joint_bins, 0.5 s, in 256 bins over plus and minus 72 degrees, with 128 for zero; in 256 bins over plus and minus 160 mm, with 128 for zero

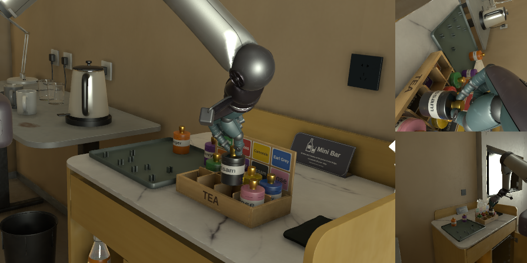R joints 23 55 -28 85 -108 -79 -1, 537 -229 139, 50 0 -87, 1 100 1, 3, tips 15 35 124, 16 62 125, 6 44 70, -9 40 62, -20 38 55. Torso joints 732. Base. Camera -142 -871 417, 65 72 -25, 75 -66 5

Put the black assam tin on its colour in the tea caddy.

130 135 130 125 131 129 124 0 128 128 128 128 128 128 128 128 128 128 128 128 128 128 128 128 128 128 128
